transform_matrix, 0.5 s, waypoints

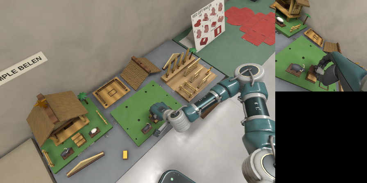R 433 -269 120, 7 -9 -99, 93 -35 9, 18, tips 15 29 124, 24 62 125, 6 62 125, -10 41 59, -20 38 54. Base. Camera 335 32 897, 29 -42 -86, -84 -54 -2
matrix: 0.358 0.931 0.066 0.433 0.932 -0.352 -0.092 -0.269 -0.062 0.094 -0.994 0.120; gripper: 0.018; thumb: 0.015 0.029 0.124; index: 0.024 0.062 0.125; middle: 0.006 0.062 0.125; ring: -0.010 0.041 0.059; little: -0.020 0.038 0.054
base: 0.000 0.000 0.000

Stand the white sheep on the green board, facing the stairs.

matrix: 0.289 0.953 0.091 0.403 0.954 -0.279 -0.109 -0.368 -0.079 0.118 -0.990 0.101; gripper: 0.004; thumb: 0.016 0.040 0.121; index: 0.023 0.056 0.123; middle: 0.006 0.056 0.123; ring: -0.010 0.041 0.058
